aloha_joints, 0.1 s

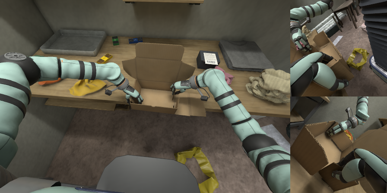R joints 37 29 -21 86 99 -84 -33, 515 -109 851, 13 18 -98, 12 97 19, 0, tips 12 34 104, 17 44 106, 1 43 105. L joints 81 50 -98 87 144 -50 -48, 441 109 828, -19 4 -98, 4 100 4, 32, tips 13 -21 105, 17 -65 106, 4 -67 105. Torso joints 257. Base. Head 6 49. Camera 123 8 1372, 56 6 -83, 10 -100 -1
[1.407, 0.866, -1.715, 1.519, 2.510, -0.878, -0.843, 0.40, 0.013, -0.021, 0.105, 0.017, -0.065, 0.106, 0.004, -0.067, 0.105, 0.653, 0.511, -0.371, 1.505, 1.728, -1.471, -0.585, 0.00, 0.012, 0.034, 0.104, 0.017, 0.044, 0.106, 0.001, 0.043, 0.105, 0.257, 0.000, 0.000, 0.000, 0.100, 0.861]

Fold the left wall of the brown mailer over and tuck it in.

[1.417, 0.841, -1.722, 1.493, 2.518, -0.901, -0.817, 0.34, 0.013, -0.025, 0.105, 0.017, -0.065, 0.106, 0.003, -0.066, 0.105, 0.649, 0.500, -0.373, 1.474, 1.721, -1.466, -0.611, 0.00, 0.016, 0.060, 0.091, 0.016, 0.023, 0.096, 0.004, 0.034, 0.100, 0.256, 0.000, 0.000, 0.000, 0.101, 0.859]
